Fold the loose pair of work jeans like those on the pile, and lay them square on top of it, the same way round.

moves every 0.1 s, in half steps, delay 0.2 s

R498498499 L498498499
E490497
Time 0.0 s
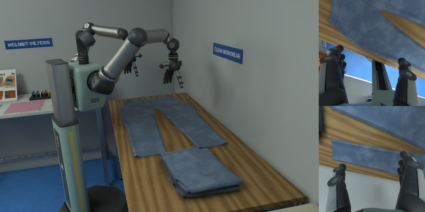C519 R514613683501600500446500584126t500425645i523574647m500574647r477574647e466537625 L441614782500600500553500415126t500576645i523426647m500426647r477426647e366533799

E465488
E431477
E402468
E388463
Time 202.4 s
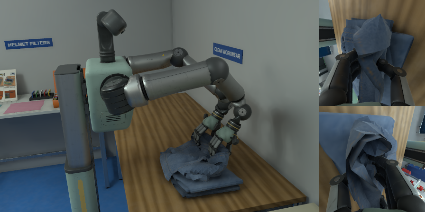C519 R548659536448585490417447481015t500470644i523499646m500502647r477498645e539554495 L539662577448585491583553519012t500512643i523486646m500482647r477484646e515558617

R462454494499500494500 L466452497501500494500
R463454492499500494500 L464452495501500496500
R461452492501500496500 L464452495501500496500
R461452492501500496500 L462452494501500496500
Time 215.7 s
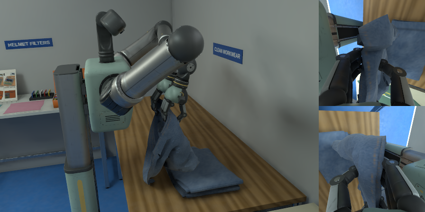C519 R499610520466594493408466479015t500469644i523498646m500502647r477497645e509527450 L491612560467594493592534521012t500513643i523486646m500483647r477484646e497530638

B451502500
B451501500
B460501500
B474501500
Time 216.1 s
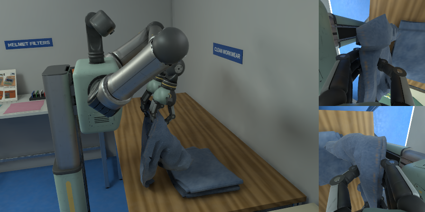C519 R484610517467594493408466479015t500469644i523498646m500502647r477497645e495527447 L476612558467594493592534521012t500513643i523486646m500483647r477484646e483530636

hold
L515502505
hold
hold
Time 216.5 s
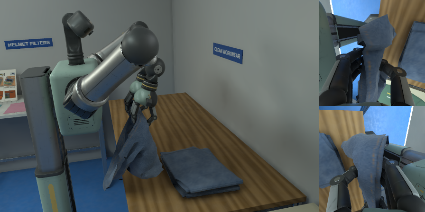C519 R470610514467594494408467479015t500469644i523498646m500502647r477497645e483527445 L462612555467594494592533521012t500513643i523486646m500483647r477484646e471530634

hold
hold
hold
hold
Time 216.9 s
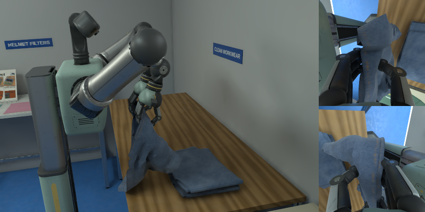C519 R473611515466594493408466479015t500469644i523498646m500502647r477497645e484527445 L465612555466594493592534521012t500513643i523486646m500483647r477484646e472530634

hold
hold
R496496501
R494496501
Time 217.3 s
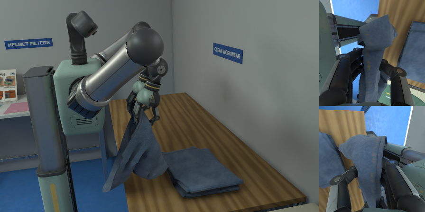C519 R472610515467594493408466479015t500469644i523498646m500502647r477497645e484527445 L465612555467594493592534521012t500513643i523486646m500483647r477484646e471530634

hold
hold
L498498502
hold
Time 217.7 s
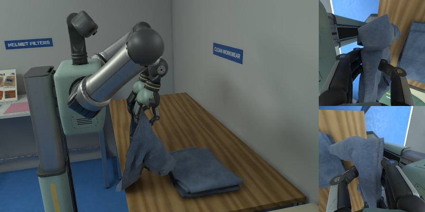C519 R472610515467594493408466479015t500469644i523498646m500502647r477497645e483527445 L464612555467594493592534521012t500513643i523486646m500483647r477484646e471530634

hold
hold
hold
hold
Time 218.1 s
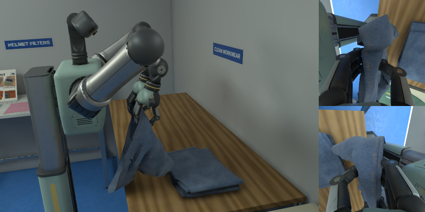C519 R472610515467594493408466479015t500469644i523498646m500502647r477497645e483527445 L465612555467594493592534521012t500513643i523486646m500483647r477484646e471530634

hold
hold
hold
hold
